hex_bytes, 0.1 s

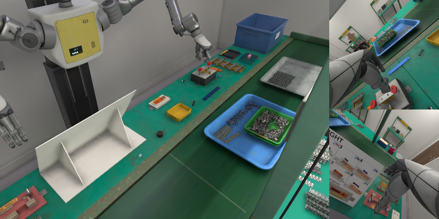R -473 502 524, 0 100 0, 76 0 -65, 104, tips 9 -10 133, 25 112 135, 7 113 135, -11 113 131. L 225 624 1244, 6 100 2, -71 3 70, 10, tips 17 -32 123, 18 -69 124, 7 -47 80, -11 -43 71. Base. Camera 1552, 0 62 78, 100 0 0

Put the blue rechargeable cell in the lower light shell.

8008008008008008000008008008008008008008008008008008008006D67D281280780F823E8B800800800800800800800800800800800800800800800
